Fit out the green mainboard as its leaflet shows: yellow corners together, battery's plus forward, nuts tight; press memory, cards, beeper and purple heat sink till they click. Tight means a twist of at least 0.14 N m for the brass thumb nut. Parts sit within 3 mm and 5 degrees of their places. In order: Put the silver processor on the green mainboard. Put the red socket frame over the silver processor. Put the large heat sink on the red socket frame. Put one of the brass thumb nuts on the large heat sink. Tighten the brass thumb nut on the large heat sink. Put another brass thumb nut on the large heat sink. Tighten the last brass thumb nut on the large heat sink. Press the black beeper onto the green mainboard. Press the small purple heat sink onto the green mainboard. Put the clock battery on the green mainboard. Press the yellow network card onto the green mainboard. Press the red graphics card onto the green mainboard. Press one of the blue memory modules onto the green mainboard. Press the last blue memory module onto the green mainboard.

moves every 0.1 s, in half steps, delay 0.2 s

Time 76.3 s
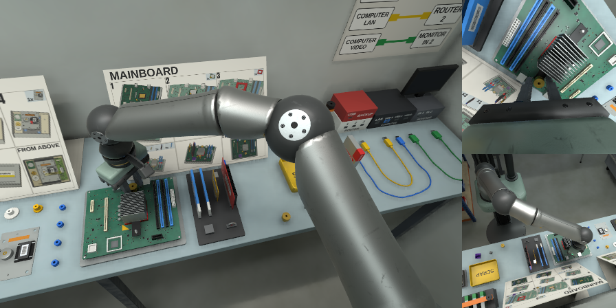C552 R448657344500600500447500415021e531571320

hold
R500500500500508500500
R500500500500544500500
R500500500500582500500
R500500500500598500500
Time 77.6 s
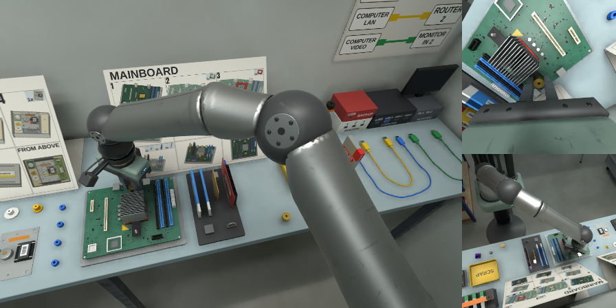C552 R448657344500600500417500556020e524563311

R503500499501600498500
R501500498500600500500e487490484
R501500498500602500500
R501500498500602500500
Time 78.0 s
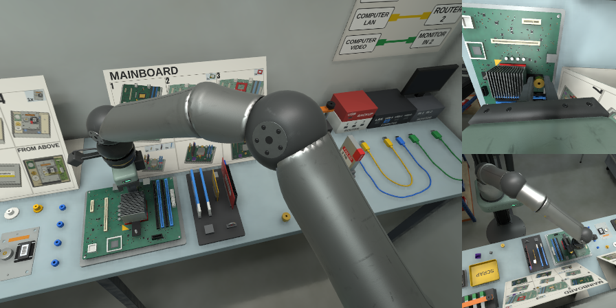C552 R448657344500600500481500598020e521560306

R501500498498600499500
R501500498498600499500
R501500498500602500500
R501500498500602500500
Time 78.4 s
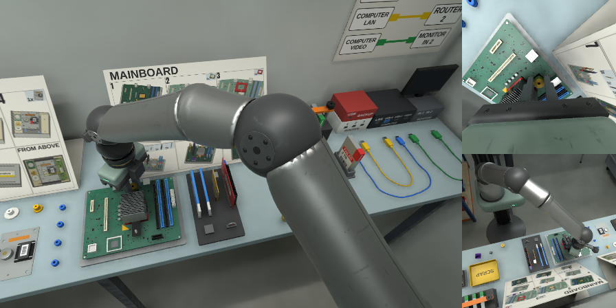C552 R448657344500600500556500583020e517558302

R501500498500600500500
R501500498500600500500
R501500498500602500500
R501500498500602500500
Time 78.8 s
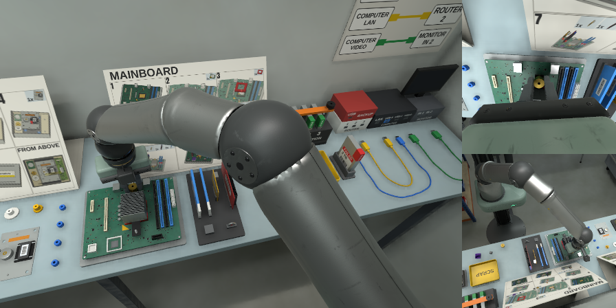C552 R448657344500600501598500519020e513557296

R500500500500596500500
R500500500500560500500
R500500500500520500500
hold
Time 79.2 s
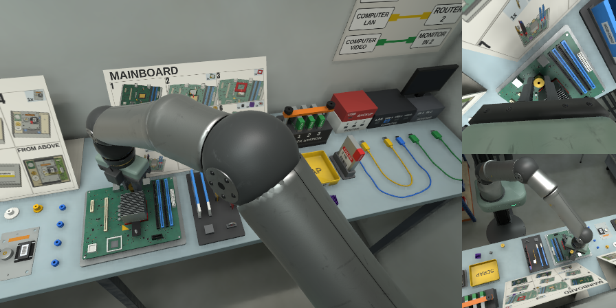C552 R448657344500600500586500450021e509556292

hold
R500500500500516500500
R500500500500528500500
R501500498500520500500
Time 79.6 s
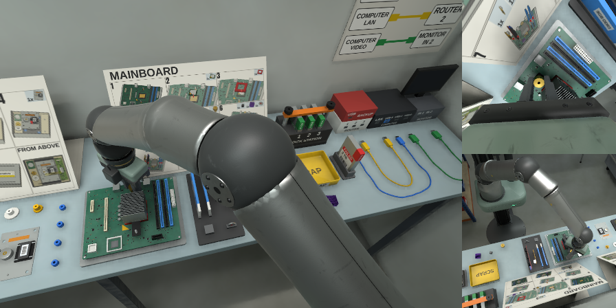C552 R448657344500600500584500446020e509556292

hold
hold
R502500501500502500515
R502500501500502500507
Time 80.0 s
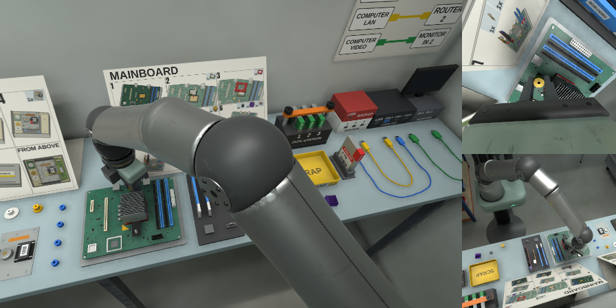C552 R448657344500600501577500436021e508556291

R500500500
hold
hold
hold
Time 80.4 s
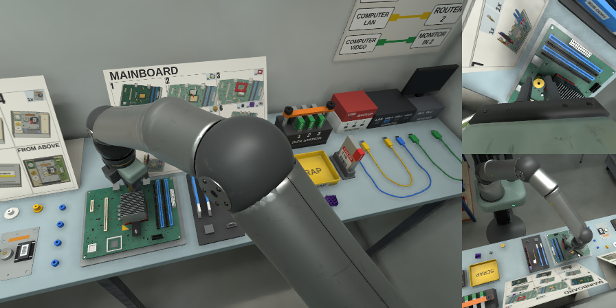C552 R448657344500600501577500436028e508556291

R500488500
R500472500
R503450499
R511436498500496500500
R543446493500488500500
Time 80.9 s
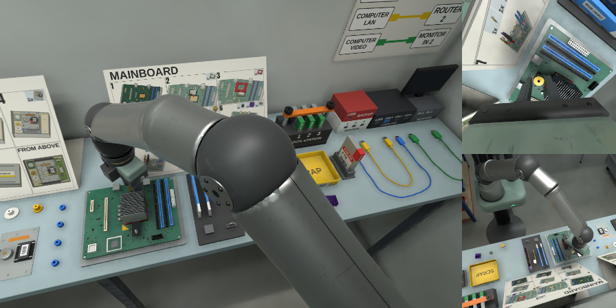C552 R448653344500600501577500436028e510553290

R580470489498480499500
R597484488498476499500e568440493
R599492485500474500500e569446491
R599496485500474500500
